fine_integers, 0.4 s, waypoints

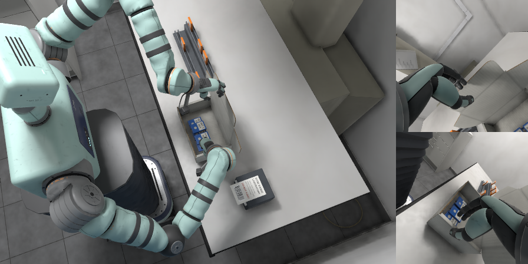R 425 -113 110, 0 0 -100, -1 100 0, 29, tips 13 19 104, 18 61 106, 3 61 105. L 490 -4 321, 20 1 -98, -98 0 -20, 26, tips 13 -20 104, 18 -59 105, 3 -58 105. Base. Camera 279 -446 1217, 12 35 -93, 94 -34 -1
42470,-11263,10989,-120,31415,-27,2932,1279,1873,10408,1777,6059,10567,349,6071,10523,48956,-408,32081,-21075,21123,-2003,2583,1281,-2004,10399,1769,-5871,10485,345,-5825,10516,0,0,0

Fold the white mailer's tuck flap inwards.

42549,-10872,10237,-63,31430,-10,2929,1292,1846,10411,1774,6065,10564,353,6078,10520,52594,-1092,31819,-21069,21134,-2019,2630,1296,-1977,10400,1770,-5897,10473,346,-5837,10510,9,1,1
